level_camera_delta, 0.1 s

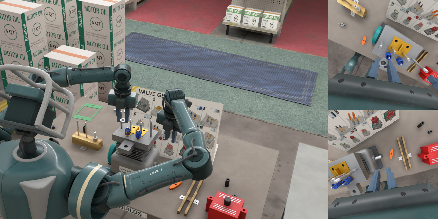R 67 903 1207, -1 99 16, 86 9 -50, 18. L -127 871 1279, -1 100 0, 99 1 -14, 22. Base. Camera 1165, 3 54 84, 100 -5 0

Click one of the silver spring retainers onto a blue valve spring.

R500500500 L518509500500500499478 B500500500
